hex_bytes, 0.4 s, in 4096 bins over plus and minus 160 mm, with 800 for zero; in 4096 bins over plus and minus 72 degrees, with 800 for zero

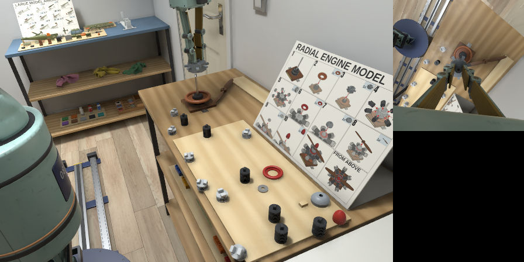R -33 340 1040, 1 100 -2, 68 1 73, 25. Camera 1353, -5 53 84, 100 9 0

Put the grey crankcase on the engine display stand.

9078A58FC8038097ADDF5
